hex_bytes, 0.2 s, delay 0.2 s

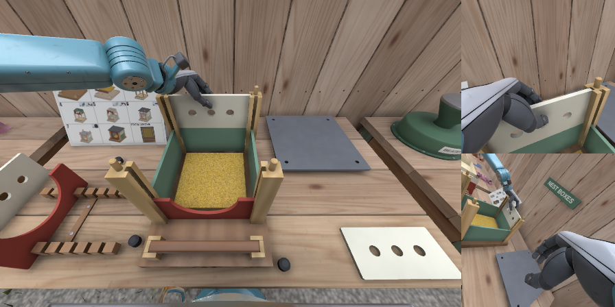R 401 125 202, -14 97 20, -54 -25 80, 33, tips 15 23 125, 24 71 126, 6 71 126. L -65 248 434, 59 81 8, 4 7 -100, 13, tips 15 -34 124, 23 -62 125, 6 -62 125. Base. Head 0 48. Camera 495, 0 74 67, 100 0 0

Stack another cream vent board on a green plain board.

800800800800800800A7E80080080080080080080080080080480A7B7800800800C57800800800800800800800800800800800800800800
